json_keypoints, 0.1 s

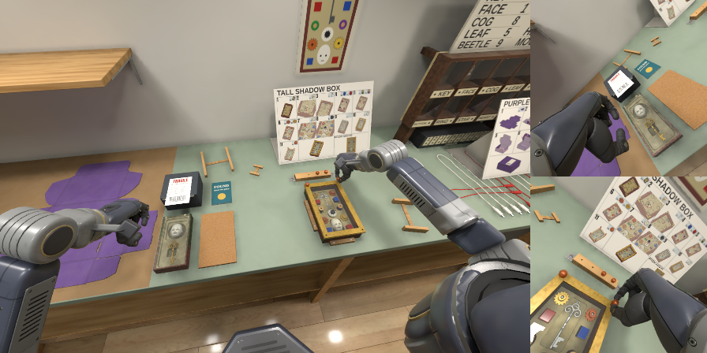R 559 -359 72, 2 2 -100, 100 -1 2, 1, tips 15 36 124, 16 59 126, 7 45 63, -10 42 56, -22 41 51. L 408 250 143, 0 0 -100, -99 15 0, 9, tips 18 -30 107, 18 -64 108, 7 -44 74, -10 -40 66, -22 -39 59. Base. Camera 111 -14 618, 67 -11 -74, -17 -99 0
{"right": {"points": [556.4, -361.6, 191.6, 548.3, -359.2, 71.4, 569.8, -359.5, 71.9], "thumb": [14.9, 35.6, 123.7], "index": [15.7, 59.3, 125.5], "middle": [6.9, 44.9, 63.1], "ring": [-9.6, 42.2, 56.3], "little": [-21.6, 40.9, 51.4]}, "left": {"points": [408.6, 249.6, 263.4, 394.1, 252.1, 143.4, 422.6, 247.8, 143.3], "thumb": [17.7, -29.9, 106.6], "index": [18.2, -63.7, 107.6], "middle": [6.6, -43.6, 73.6], "ring": [-10.2, -40.2, 65.9], "little": [-21.7, -39.1, 59.4]}, "base": [0.0, 0.0, 0.000]}

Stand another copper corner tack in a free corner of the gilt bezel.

{"right": {"points": [556.2, -361.9, 186.8, 548.7, -359.4, 66.6, 569.3, -359.6, 67.1], "thumb": [16.1, 47.2, 119.8], "index": [17.8, 46.3, 121.2], "middle": [6.9, 44.3, 63.3], "ring": [-9.7, 42.3, 55.9], "little": [-21.3, 41.0, 51.5]}, "left": {"points": [408.6, 249.7, 263.3, 394.2, 252.0, 143.3, 422.7, 247.7, 143.3], "thumb": [17.7, -30.0, 106.6], "middle": [6.6, -43.6, 73.5], "ring": [-10.3, -40.2, 65.9], "little": [-21.5, -39.1, 59.4]}}
